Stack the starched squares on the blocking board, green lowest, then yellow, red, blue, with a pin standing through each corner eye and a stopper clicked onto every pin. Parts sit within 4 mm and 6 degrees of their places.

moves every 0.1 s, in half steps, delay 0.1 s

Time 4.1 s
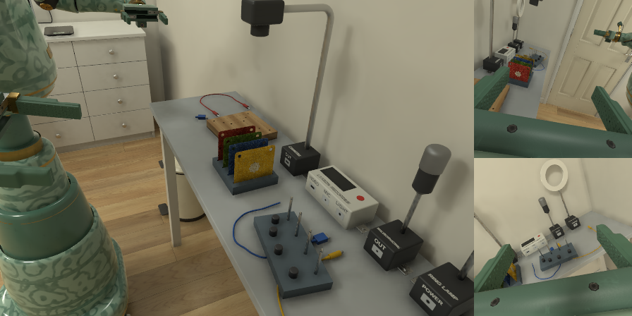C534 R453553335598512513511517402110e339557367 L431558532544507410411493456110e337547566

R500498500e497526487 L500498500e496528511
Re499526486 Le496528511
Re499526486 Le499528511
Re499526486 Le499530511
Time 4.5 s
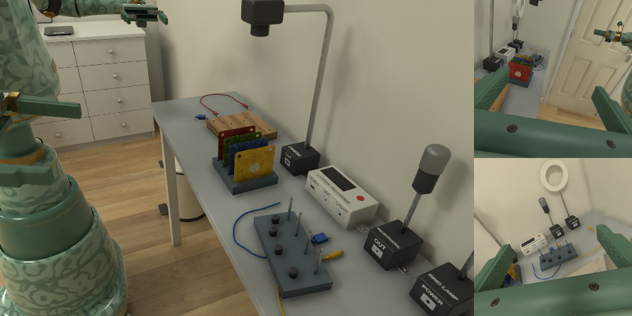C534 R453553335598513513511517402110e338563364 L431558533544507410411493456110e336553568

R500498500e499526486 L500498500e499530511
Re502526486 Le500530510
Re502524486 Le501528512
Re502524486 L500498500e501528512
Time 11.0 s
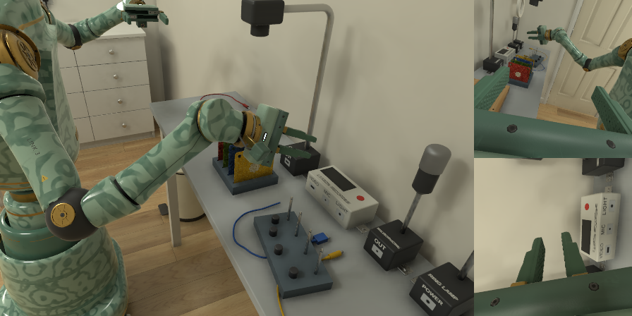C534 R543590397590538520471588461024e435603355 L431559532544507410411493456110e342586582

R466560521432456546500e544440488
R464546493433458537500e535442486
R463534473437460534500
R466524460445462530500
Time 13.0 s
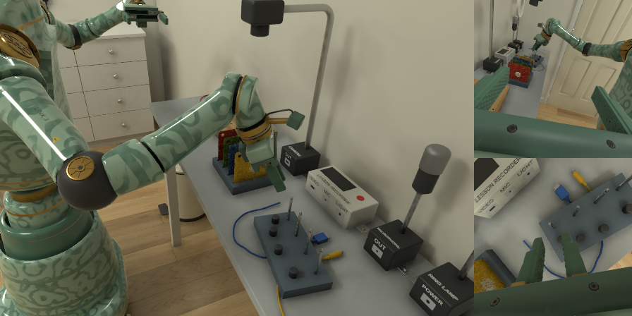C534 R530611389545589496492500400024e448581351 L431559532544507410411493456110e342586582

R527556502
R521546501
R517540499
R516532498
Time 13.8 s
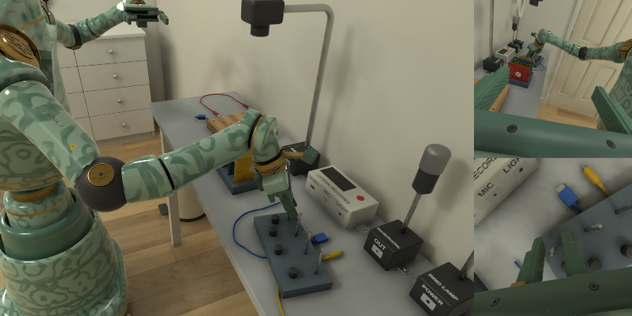C534 R539628389544590497493500400024e450588358 L431559532544507410411493456110e342586582

hold
hold
hold
hold
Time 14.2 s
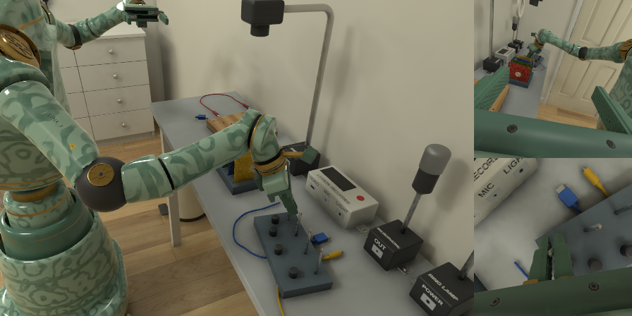C534 R539628389545589496493500400005e450588358 L431559532544507410411493456110e342586582

hold
R498478501
R498458501
R499452506502500499500
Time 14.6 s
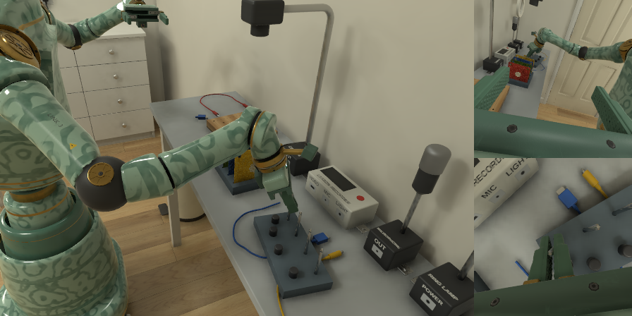C534 R539625389545589496493500400005e450588358 L431559532544507410411493456110e342586582

R500460510502498496500
R504468522500494490500
R505478536499492486500
R506478563501488482500
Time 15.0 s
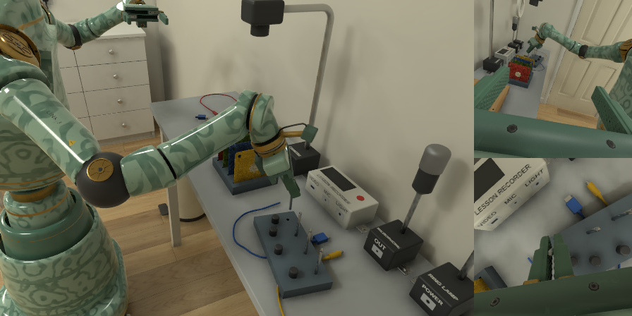C534 R539617393550587498496500400005e451585357 L431559532544507410411493456110e342586582

R506476586501482479500
R504476603501480479500
R502478610502480483500e515524549
R499482612503480488500
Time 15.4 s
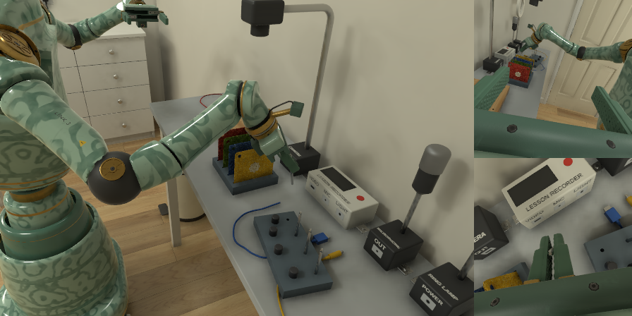C534 R540612412562578506509501400005e453588362 L431559532544507410411493456110e342586582

R494484613503480490500
R492486613503480490500
R489490613502480493500
R486494612502480496500
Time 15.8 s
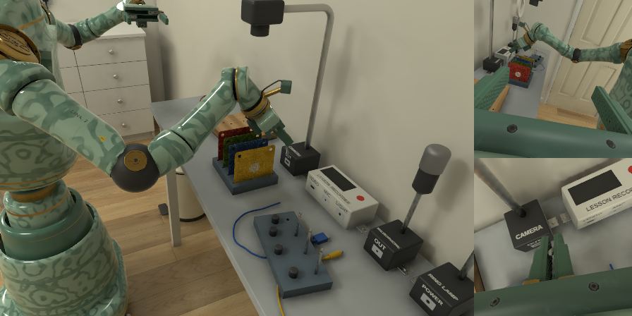C534 R539609437565574517524501403005e457592375 L431559532544507410410493456110e342586582

R483496612500480497500
R480498612500480500500
R478498611501478502500
R472502611500478503500
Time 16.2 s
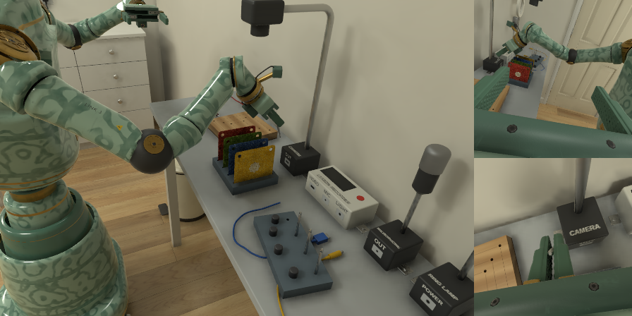C534 R536608462563573527538501408005e461592390 L431559532544507410411493456110e342586582

R471506609498480504500e502498577
R468508609498480504500
R464510607498478507500
R460512602495478509500
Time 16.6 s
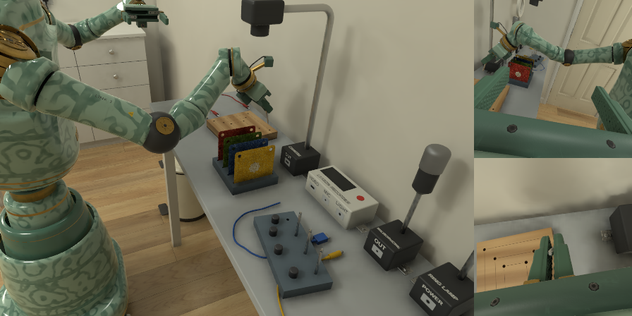C534 R529610487555576535553501415005e462591407 L431559532544507410411493456110e342586582

R457516602491480512500
R454520597487480515500
R451522587485482519500
R460518562485486517500
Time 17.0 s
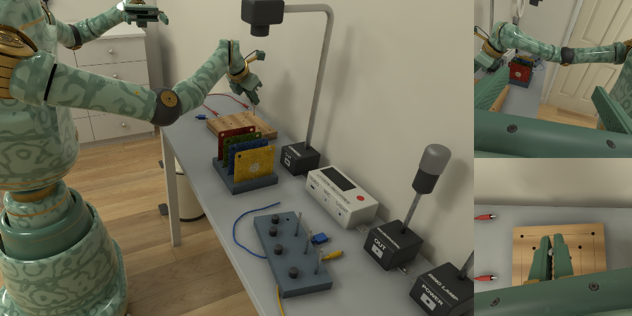C534 R520614509541584536565500424005e460584426 L431559532544507410411493456110e342586582

R473512537489492511500
R485504517493496508500
R495500504
hold
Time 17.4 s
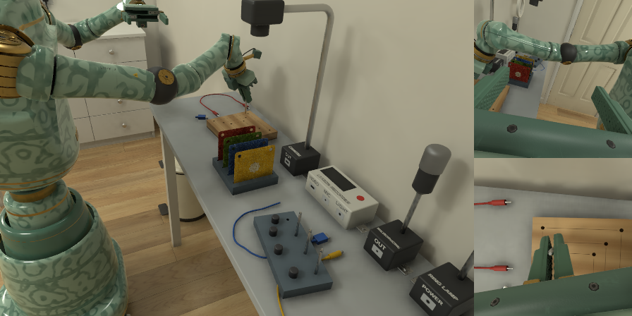C534 R515617516532589531569500428005e457576440 L431559532544507410410493456110e342586582

hold
R502510506
R503518510
R503512508
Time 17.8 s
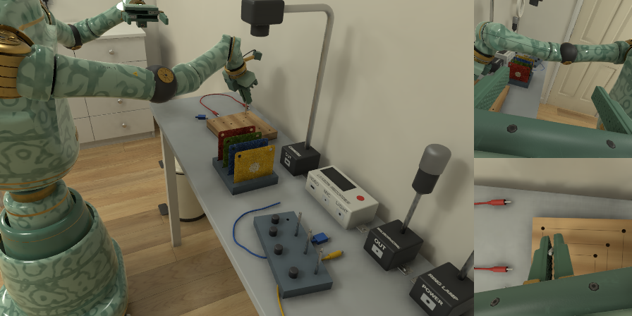C534 R516619517532589531569500428005e456576441 L431559532544507410411493456110e342586582

hold
hold
R499498498
hold
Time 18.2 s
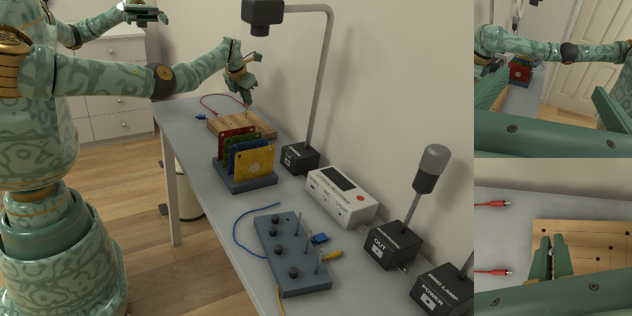C534 R516620518532589531569500428005e455575442 L431559532544507410411493456110e342586582

R499502498
R499504498
R499508498
R498510501
R498510501
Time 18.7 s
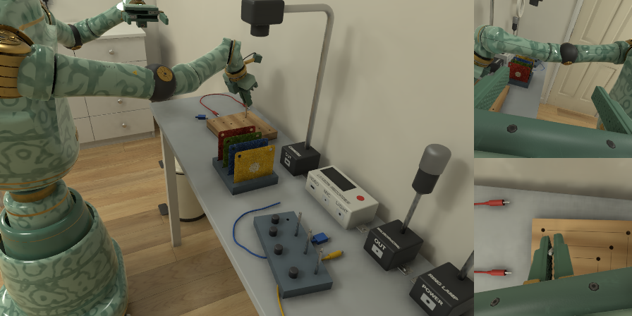C534 R516621518532589531569500428005e455576442 L431559532544507410411493456110e342586582

R499508498
R499512498
R500514500
R500510500
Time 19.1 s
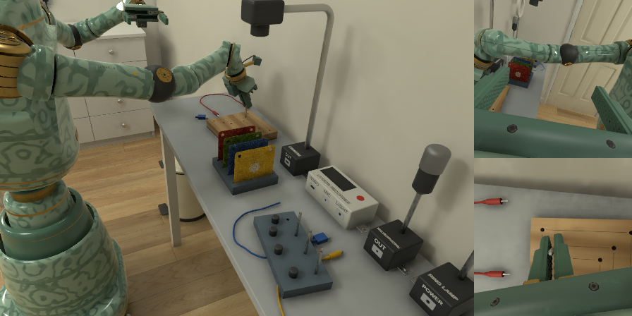C534 R516623518532589531569500428005e455576442 L431559532544507410411493456110e342586582

R499510498
R499512498
R500510500
R498508501
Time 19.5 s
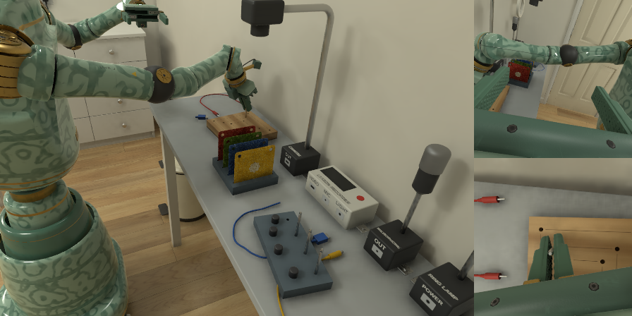C534 R516626518532589531569500428005e454577443 L431559532544507410411493456110e342586582

R497506500
hold
hold
R500500500500500500519
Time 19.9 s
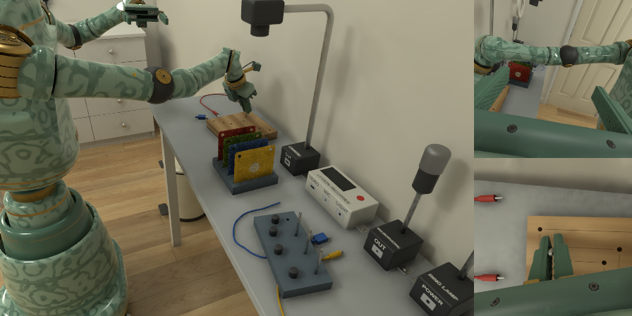C534 R516628518532589531569500428005e454577443 L431559532544507410411493456110e342586582

hold
hold
hold
hold
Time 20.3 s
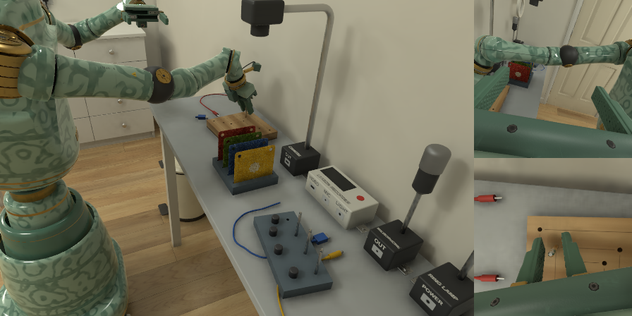C534 R516628518532589531569500428024e454577443 L431559533544507410411493456110e342586582

R494484495
R487462487
R488446474502502499500
R492440463503506498500
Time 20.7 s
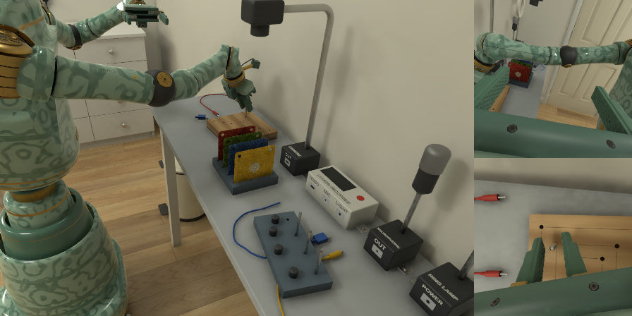C534 R515624517533589531569500428024e455579440 L431559533544507410411493456110e342586582

R511448446505512496500
R536466426505518496500
R552484411506522495500
R557496405505524496500
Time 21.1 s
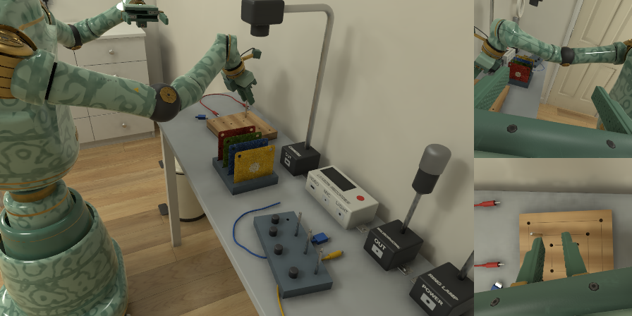C534 R517613505538587531563501422024e460583428 L431559533544507410410493456110e342586582

R555502401503522498500
R554504400502522496500
R547506398502522496500
R544506397500520497500
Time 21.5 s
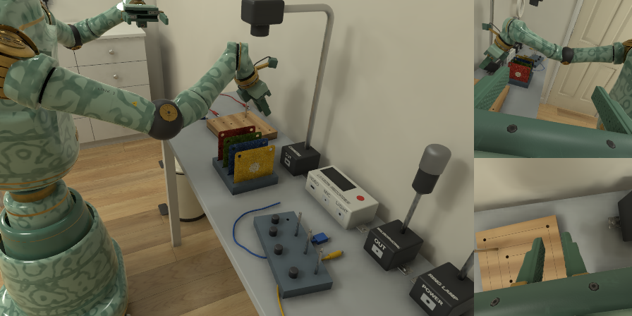C534 R529613484546585527549502413024e463587413 L431559533544507410411493456110e342586582

R540508395500520500500
R536506393502520499500
R529506391499520498500
R524502390499520498500
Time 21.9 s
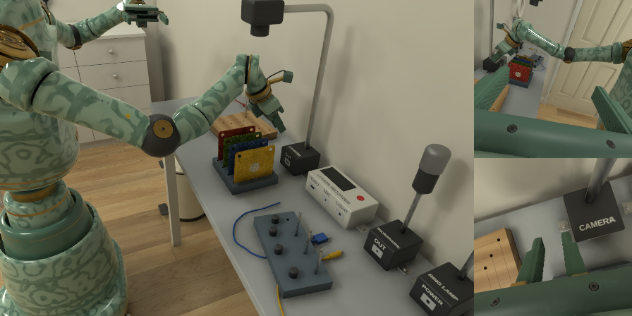C534 R538615461550584520534502406024e463589398 L431559533544507410411493456110e342586582

R518502390500520500500
R514500388500520500500
R510498389498520501500
R504498388500518503500e482500441
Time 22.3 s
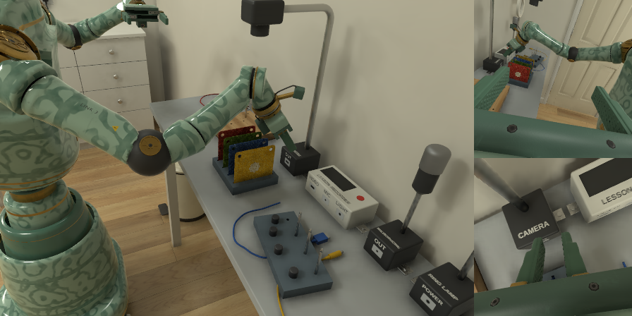C534 R543616436553584512520502402024e461589383 L431559532544507410411493456110e342586582

R497496388500518503500
R491494388498518504500
R486492387498518504500
R480492389499518506500
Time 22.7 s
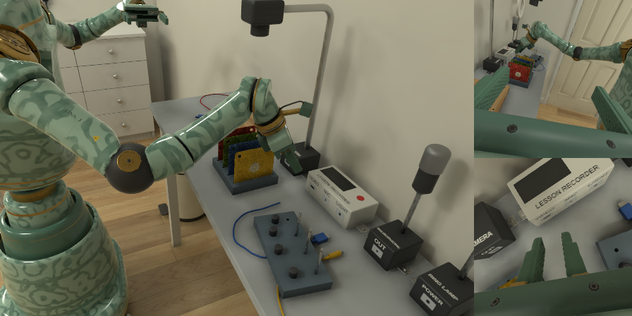C534 R543615411553585504506502400024e457588369 L431559532544507410411493456110e342586582

R475490393499520506500
R472492395499520508500
R473494410500516510500
R479496430499514508500
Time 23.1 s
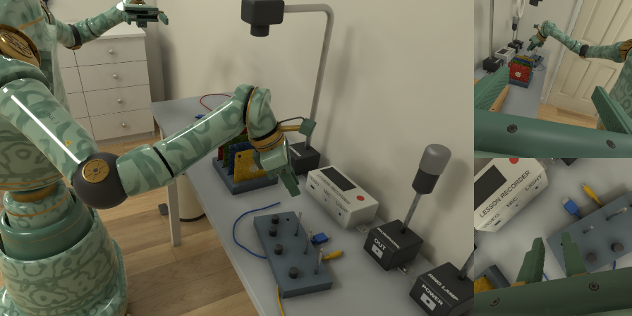C534 R537613388549587497491501400024e450584354 L431559532544507410410493456110e342586582

R485500458499510506500
R493500485
hold
R500500500
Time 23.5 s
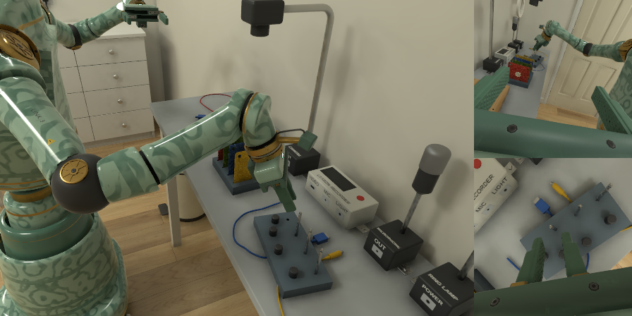C534 R534613377545589494484501401024e447581349 L431559532544507410411493456110e342586582

hold
R507512499
R517532499498498501500
R523546497
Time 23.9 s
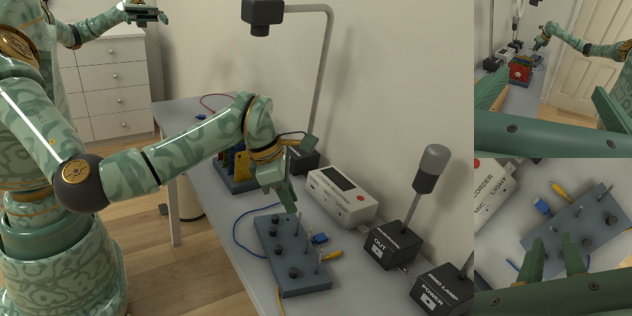C534 R535615377545589493484501401024e447581349 L431559532544507410410493456110e342586582

R525546496
R522542496
R518538496
R513528497
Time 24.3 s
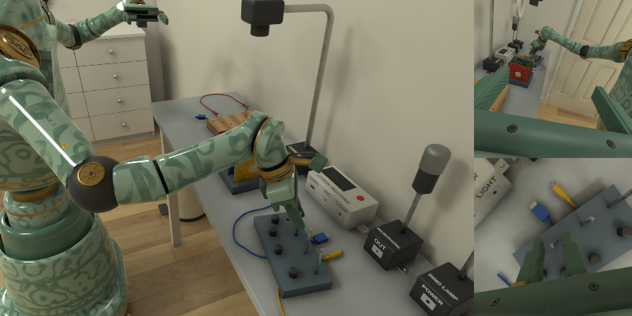C534 R541625377544589493485500401024e449585354 L431559532544507410411493456110e342586582

hold
hold
R497498500500500500476
hold
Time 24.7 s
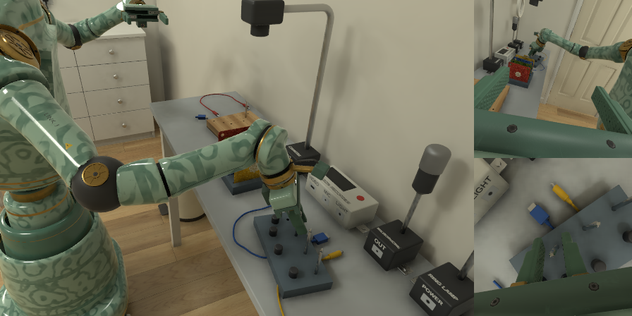C534 R542628376544589493485500401024e450587356 L431559532544507410411493456110e342586582

hold
hold
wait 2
R500478500
R500460500
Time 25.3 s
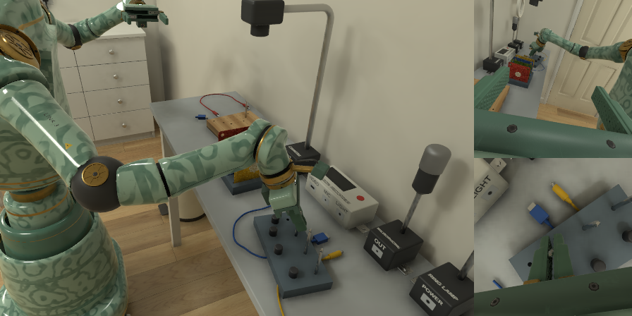C534 R542627376544589493485500401005e449587356 L431559532544507410411493456110e342586582

R500454503500500497500
R501458507499500496500
R501468517499498493500
R501478530497494487500
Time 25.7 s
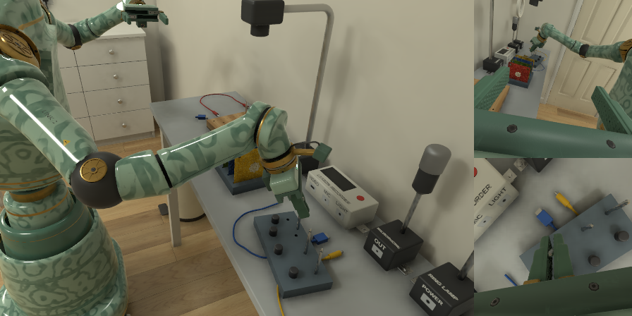C534 R542618378547588493485500401005e450584355 L431559532544507410410493456110e342586582

R502480552498490481500
R501478573498486478500
R500478591500484480500e503524523
R497480604499482483500
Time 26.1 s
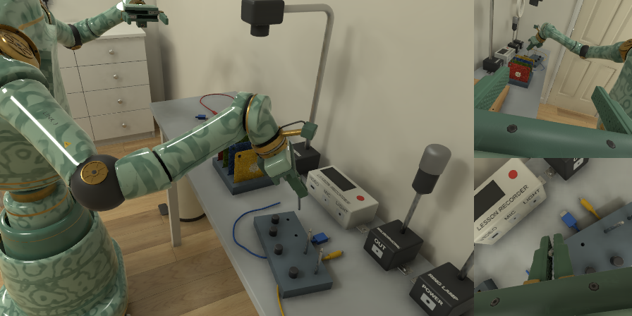C534 R542614391559581496494500400005e450585355 L431559532544507410410493456110e342586582

R495482608501482484500
R494484609501480489500
R492488610501480492500
R490490611501480494500
